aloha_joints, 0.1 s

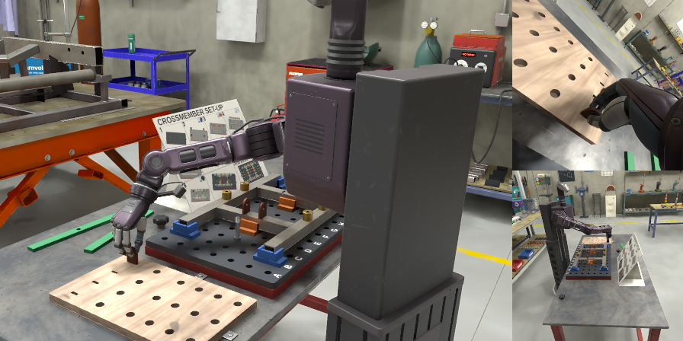R joints 66 -6 -88 58 96 -55 -52, 447 206 31, 0 0 -100, -26 97 0, 9, tips 13 28 104, 20 50 105, 5 50 105, -8 34 55, -18 33 50. Torso joints 694. Base. Camera -555 768 588, 70 -65 -31, -67 -74 3
[1.152, -0.097, -1.537, 1.005, 1.672, -0.954, -0.902, 0.11, 0.013, 0.028, 0.104, 0.020, 0.050, 0.105, 0.005, 0.050, 0.105, -0.008, 0.034, 0.055, -0.018, 0.033, 0.050, 0.694, 0.000, 0.000, 0.000]

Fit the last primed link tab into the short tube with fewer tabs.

[1.151, -0.099, -1.538, 1.003, 1.670, -0.952, -0.903, 0.04, 0.013, 0.031, 0.104, 0.020, 0.046, 0.105, 0.005, 0.046, 0.105, -0.008, 0.034, 0.054, -0.018, 0.033, 0.050, 0.694, 0.000, 0.000, 0.000]
